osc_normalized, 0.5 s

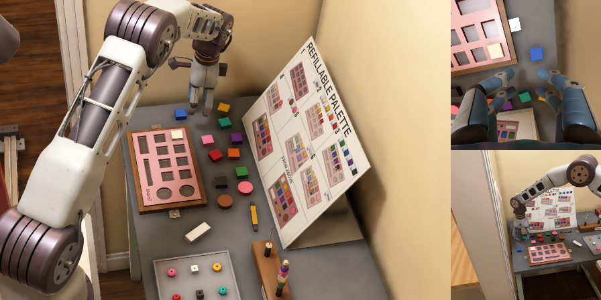R 677 550 73, -9 0 -100, 18 98 -1, 36, tips 18 -26 147, 18 26 147, -18 26 147, -18 -25 147. Base. Camera 373 -773 1401, 19 65 -74, 98 -21 6

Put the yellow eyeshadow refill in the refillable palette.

[0.485, 0.146, -0.121, -0.006, -0.109, -0.374, 0.42, 0.000, 0.000, 0.000, 0.000, 0.000, 0.000, 0.000, 0.000, 0.000, 0.000, 0.000, 0.000, 0.000, 0.000, 0.000]
